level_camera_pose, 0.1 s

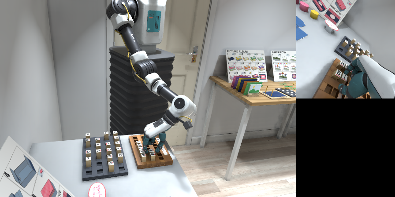R 56 545 700, -5 100 -1, -97 -5 -25, 17, tips 15 25 124, 15 69 125, 6 45 71, -10 40 63, -21 39 59. Base. Camera 578, 3 41 91, 100 -7 0
R514636425495600499403495475017t500500500i500500500m500500500r500500500l500500500 B500500500

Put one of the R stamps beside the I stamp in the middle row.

R514633425495600499403495475016i501499500m500500502r500500502
